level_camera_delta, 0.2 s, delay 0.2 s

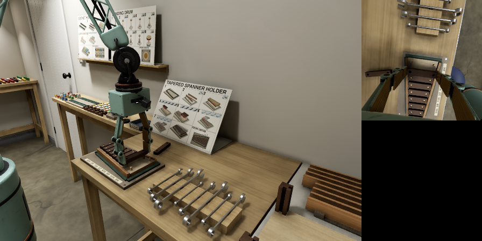R -176 402 755, 0 100 0, -66 0 -75, 103. Base. Camera 481, 0 34 94, 100 1 0

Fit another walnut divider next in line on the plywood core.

R500508500500500500490 B500500500
